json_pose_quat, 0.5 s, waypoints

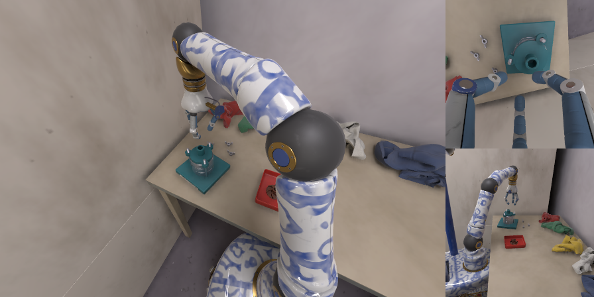R 424 298 196, 1 0 -100, -44 90 0, 44, tips 0 -30 146, 26 15 146, -26 15 147. Base. Camera 19 163 554, 67 10 -73, 15 -99 0
{"arm": {"position": [0.424, 0.298, 0.196], "rotation": [0.003, -0.225, 0.974, -0.001], "gripper": 0.044, "thumb": [0.000, -0.030, 0.146], "index": [0.026, 0.015, 0.146], "middle": [-0.026, 0.015, 0.147]}, "base": [0.000, 0.000, 0.000]}

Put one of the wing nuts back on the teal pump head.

{"arm": {"position": [0.494, 0.297, 0.183], "rotation": [0.005, -0.387, 0.922, -0.002], "index": [0.026, 0.014, 0.146], "middle": [-0.027, 0.015, 0.146]}}
